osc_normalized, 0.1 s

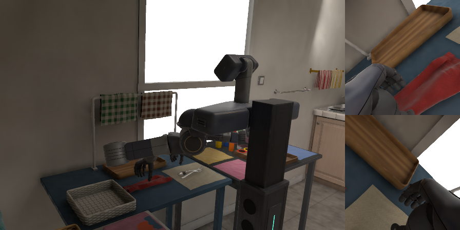R 566 -99 62, 1 0 -100, 98 18 1, 44, tips 14 17 124, 21 76 126, 4 76 125, -13 77 121, -27 79 109. L 487 167 57, 1 -1 -100, -100 2 -1, 48, tips 15 -15 124, 21 -78 125, 4 -79 126, -13 -79 122, -28 -81 109. Base. Camera -689 894 706, 78 -59 -22, -59 -80 4

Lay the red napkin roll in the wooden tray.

[-0.003, -0.120, -0.011, 0.000, 0.000, 0.000, 0.06, 0.000, 0.000, 0.000, 0.000, 0.000, 0.000, 0.000, 0.000, 0.000, 0.000, 0.000, 0.000, 0.000, 0.000, 0.000, -0.021, -0.023, -0.012, 0.000, 0.000, 0.000, -0.02, 0.000, 0.000, 0.000, 0.000, 0.000, 0.000, 0.000, 0.000, 0.000, 0.000, 0.000, 0.000, 0.000, 0.000, 0.000, 0.000, 0.000, 0.000]
